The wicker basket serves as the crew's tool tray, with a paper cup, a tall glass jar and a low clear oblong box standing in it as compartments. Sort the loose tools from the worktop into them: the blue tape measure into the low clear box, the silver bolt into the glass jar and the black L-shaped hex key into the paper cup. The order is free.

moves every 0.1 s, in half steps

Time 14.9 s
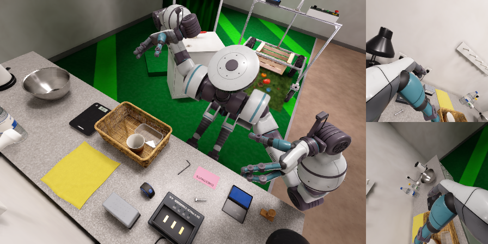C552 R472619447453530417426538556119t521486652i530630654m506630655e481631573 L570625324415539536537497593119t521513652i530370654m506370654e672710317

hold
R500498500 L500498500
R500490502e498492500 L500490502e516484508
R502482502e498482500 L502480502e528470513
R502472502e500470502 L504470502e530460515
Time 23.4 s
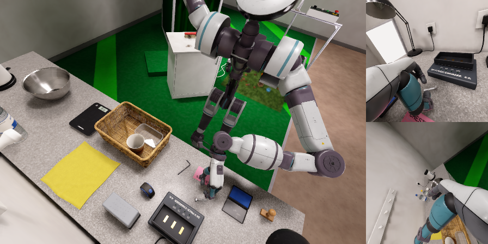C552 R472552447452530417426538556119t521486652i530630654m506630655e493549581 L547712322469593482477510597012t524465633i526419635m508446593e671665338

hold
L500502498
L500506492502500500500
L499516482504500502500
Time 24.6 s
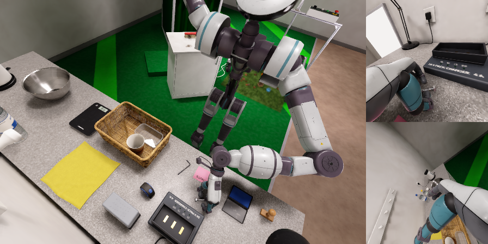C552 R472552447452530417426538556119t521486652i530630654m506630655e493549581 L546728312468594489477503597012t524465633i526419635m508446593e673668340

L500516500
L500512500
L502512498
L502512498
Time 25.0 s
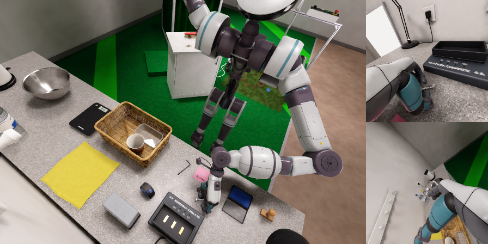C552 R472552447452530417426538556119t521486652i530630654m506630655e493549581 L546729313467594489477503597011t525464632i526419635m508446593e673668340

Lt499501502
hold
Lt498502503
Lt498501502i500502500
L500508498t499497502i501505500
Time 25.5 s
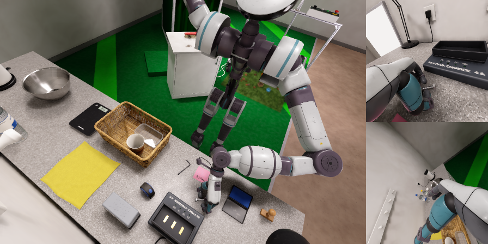C552 R472552447452530417426538556119t521486652i530630654m506630655e493549581 L546729313467594489477503597011t525464632i526419635m508446593e673668340

L500504496
L500504496t499497501i501505500
Li500505500
Lt499498500i500505500
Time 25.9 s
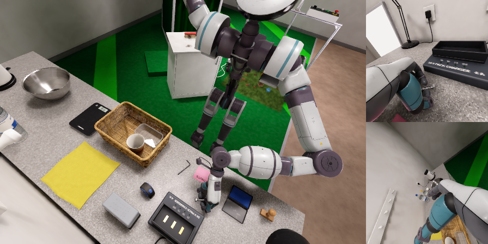C552 R472552447452530417426538556119t521486652i530630654m506630655e493549581 L546729313467594489477503597005t525461633i527426635m508446593e673668340

Lt499497501i500505500
Lt499497501i501505500
Lt499496501i501505500
Lt499496500i500505500
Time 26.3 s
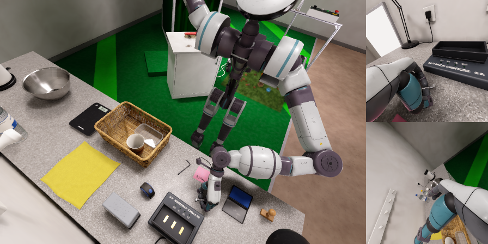C552 R472552447452530417426538556119t521486652i530630654m506630655e493549581 L546729313467594489477503597000t525458633i528432636m508446593e673668340

Lt499500500i500501500
Lt499498499i500502498m500500497
Lt500498499m500501496
Lt500496499i501504498m500500496
Lm500500496
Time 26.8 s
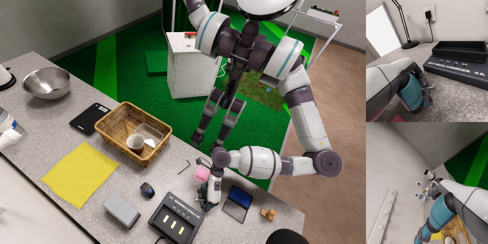C552 R472552447452530417426538556119t521486652i530630654m506630655e493549581 L546729312468594489477503597000t525458633i528433635m509446589e673668340

L500500498m500500496
L500494498i500503499m500500496
L500488498m500500496
L500474500t500498499i500501499
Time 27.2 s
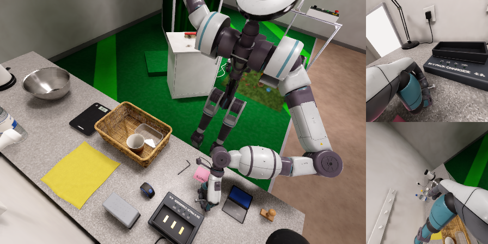C552 R472552447452530417426538556119t521486652i530630654m506630655e493549581 L546728312468594489477504597000t525457633i528434635m509446584e673668340

L500464500m500499499
L500460500m500499501
L500464502502500500500t500498500i500502500
L500470502m500500502
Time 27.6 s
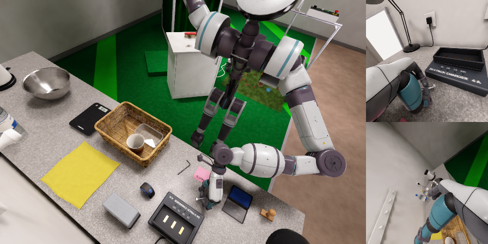C552 R472552447452530417426538556119t521486652i530630654m506630655e493549581 L546720312468594489477503597000t525457633i528433635m509445584e673665338

L500478498
Lt500497499i500503499
L500498500
hold
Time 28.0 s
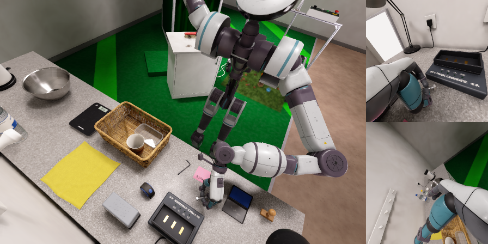C552 R472552447452530417426538556119t521486652i530630654m506630655e493549581 L546717312468594489477503597000t524457633i527433636m509445585e673664338

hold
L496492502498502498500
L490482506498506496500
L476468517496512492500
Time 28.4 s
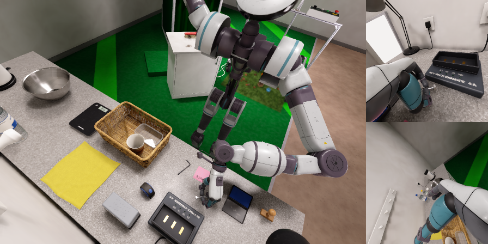C552 R472552447452530417426538556119t521486652i530630654m506630655e493549581 L545714313469594489480505598000t524457633i527433636m509445585e672663337

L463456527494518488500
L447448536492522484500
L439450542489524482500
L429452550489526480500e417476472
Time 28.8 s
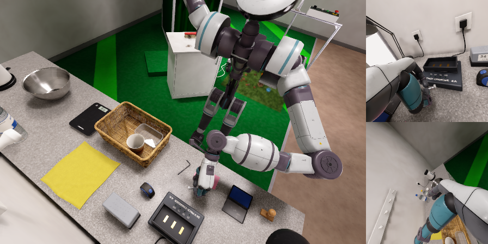C552 R472552447452530417426538556119t521486652i530630654m506630655e494549581 L534704321478597486497513599000t524457633i527433636m509445585e661660333

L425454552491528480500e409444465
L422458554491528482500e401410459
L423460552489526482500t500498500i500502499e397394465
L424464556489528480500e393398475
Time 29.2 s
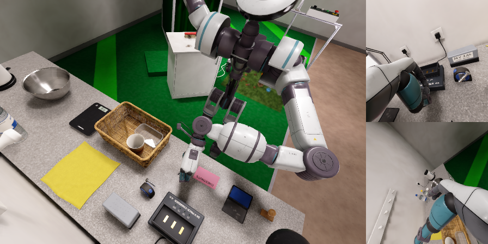C552 R472552447452530418427538556119t521486652i530630654m506630655e494549581 L519695332488598482519520596000t524454633i528436635m509445585e641644326

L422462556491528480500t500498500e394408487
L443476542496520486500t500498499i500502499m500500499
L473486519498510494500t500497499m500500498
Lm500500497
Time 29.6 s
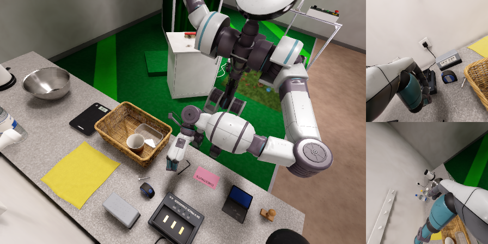C552 R471552447452530417427538556119t521486652i530630654m506630655e493548581 L509691340494598479532522592000t524453633i528436635m509445584e625632324

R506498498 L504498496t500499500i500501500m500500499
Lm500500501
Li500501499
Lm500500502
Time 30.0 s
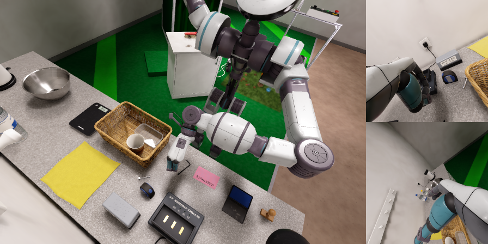C552 R472552447452530417426538556119t521486652i530630654m506630655e493549581 L509691339494598479533522592000t524453633i528436635m509445584e625632324

L500500502i500500499
L504502504500496502500t500502500i499495500m500500503e496490498
L510504506502490504500t500507501i499489500m500500507e494480498
L516508514502484506500t500508500i499488500e490476498
